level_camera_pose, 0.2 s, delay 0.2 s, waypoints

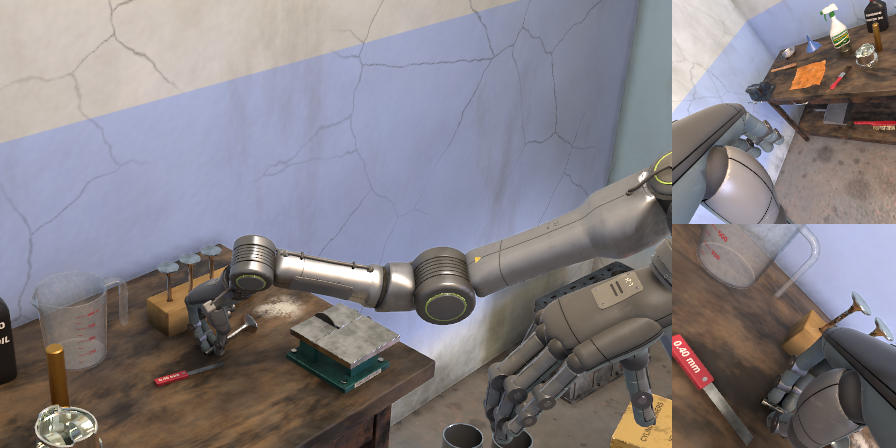R -186 1037 1525, 8 99 9, -74 0 67, 7, tips 18 42 148, 28 67 149, 7 68 149, -12 49 70, -26 48 64. L 241 568 744, 0 100 0, 100 0 2, 114, tips 18 13 147, 25 -124 148, 5 -124 149, -15 -125 145, -33 -123 122. Camera 1057, 2 46 89, 100 -4 0
R453759631508599509426500567007t500500500i500500500m500500500r500500500l500500500 L560642436500600500600500502114t500500500i500500500m500500500r500500500l500500500

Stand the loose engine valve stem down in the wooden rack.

R456749635519598506414513549026t500492500i500511500m500510500r500499505l500500504
